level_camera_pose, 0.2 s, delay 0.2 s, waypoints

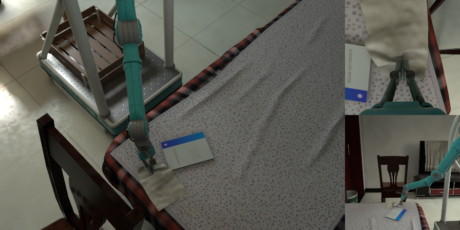R -99 1322 619, 16 94 -29, -88 0 -48, 3. Camera 1761, 0 82 57, 100 0 0
R475830405516594471412500452003

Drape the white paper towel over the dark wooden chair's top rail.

R475831405516594470412500452000
